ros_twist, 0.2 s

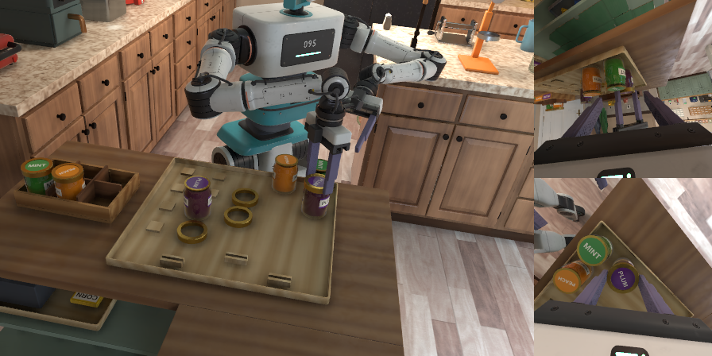R 488 -218 1004, 0 0 -100, 99 -16 0, 71. L 411 -84 1046, 39 -79 -47, 89 45 0, 95. Base. Camera 1176 -938 1636, -66 52 -54, 58 81 8

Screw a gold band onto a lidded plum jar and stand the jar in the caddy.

right_twist: {linear: {x: -0.003, y: 0.003, z: 0.109}, angular: {x: 0.00, y: 0.00, z: 0.00}}
right_gripper: {position: 0.063}
left_twist: {linear: {x: 0.000, y: 0.000, z: 0.000}, angular: {x: 0.00, y: 0.00, z: 0.00}}
left_gripper: {position: 0.095}
cmd_vel: {linear: {x: 0.000, y: 0.000}, angular: {z: 0.00}}
